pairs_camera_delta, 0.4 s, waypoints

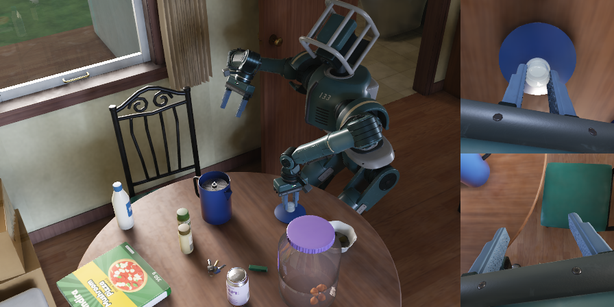R 2 -170 2021, -37 90 24, -65 -43 62, 80. L 215 183 1861, 5 80 60, -93 26 -27, 28. Base. Camera 1317, -5 -80 -60

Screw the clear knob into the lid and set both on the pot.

R: position x=-1 y=+1 z=+0 rotation rx=+0.1 ry=+0.0 rz=+0.0 | L: position x=+3 y=+6 z=+4 rotation rx=+2.5 ry=+32.4 rz=+22.8 grip=-28 | base forward=+0 left=+0 turn_left=+0.0
